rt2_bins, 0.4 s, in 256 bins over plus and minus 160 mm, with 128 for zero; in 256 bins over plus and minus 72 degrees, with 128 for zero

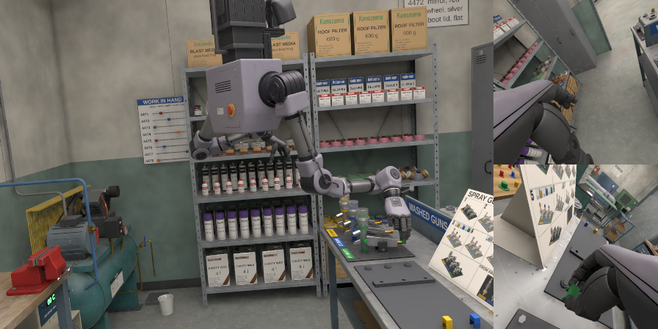R 386 -398 100, -1 0 -100, -56 -83 1, 15, tips 15 32 124, 22 62 125, 5 62 125, -12 43 56, -28 40 51. L 400 363 322, 0 0 -100, -100 0 0, 96, tips 15 12 123, 26 -105 124, 5 -106 125, -16 -106 122, -40 -102 103. Base. Camera -787 -1333 583, 50 86 -13, 86 -51 -8

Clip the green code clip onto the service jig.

0 179 175 125 128 127 128 254 128 128 128 128 128 128 128 128 128 128 128 128 128 128 128 128 128 128 128 128 128 0 128 128 128 128 128 128 128 128 128 128 128 128 128 128 128 128 128 128
